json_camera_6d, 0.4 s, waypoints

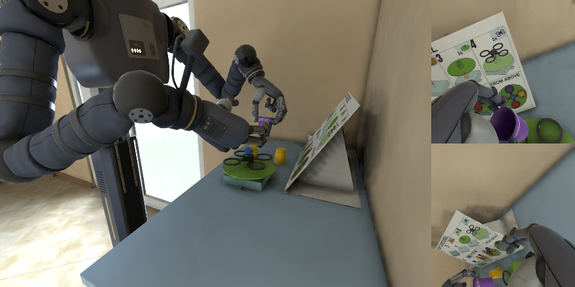R 68 -58 428, 47 -29 83, 70 70 -16, 64, tips 15 7 124, 24 86 125, 6 86 125, -10 40 66, -21 39 60. L 159 -76 646, -16 98 10, -93 -18 33, 41, tips 15 -19 125, 24 -75 125, 6 -76 125, -10 -43 56, -22 -42 51. Base. Camera 336, -4 -95 -30
{"right": {"position": [0.068, -0.058, 0.428], "rotation": [0.535, -0.658, -0.529, 0.701, 0.696, -0.157], "gripper": 0.064, "thumb": [0.015, 0.007, 0.124], "index": [0.024, 0.086, 0.125], "middle": [0.006, 0.086, 0.125], "ring": [-0.010, 0.040, 0.066], "little": [-0.021, 0.039, 0.060]}, "left": {"position": [0.159, -0.076, 0.646], "rotation": [-0.338, 0.043, -0.940, -0.928, -0.182, 0.326], "gripper": 0.041, "thumb": [0.015, -0.019, 0.125], "index": [0.024, -0.075, 0.125], "middle": [0.006, -0.076, 0.125], "ring": [-0.010, -0.043, 0.056], "little": [-0.022, -0.042, 0.051]}, "base": [0.000, 0.000, 0.000]}

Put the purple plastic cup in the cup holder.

{"right": {"position": [0.068, -0.058, 0.428], "rotation": [0.535, -0.659, -0.529, 0.701, 0.696, -0.157], "gripper": 0.064, "thumb": [0.015, 0.008, 0.124], "index": [0.024, 0.086, 0.125], "middle": [0.006, 0.086, 0.125], "ring": [-0.010, 0.040, 0.066], "little": [-0.021, 0.039, 0.060]}, "left": {"position": [0.162, -0.036, 0.674], "rotation": [-0.434, 0.286, -0.854, -0.900, -0.101, 0.424], "gripper": 0.026, "thumb": [0.016, -0.027, 0.123], "index": [0.023, -0.070, 0.125], "middle": [0.006, -0.071, 0.124], "ring": [-0.010, -0.043, 0.056], "little": [-0.022, -0.042, 0.051]}, "base": [0.000, 0.000, 0.001]}
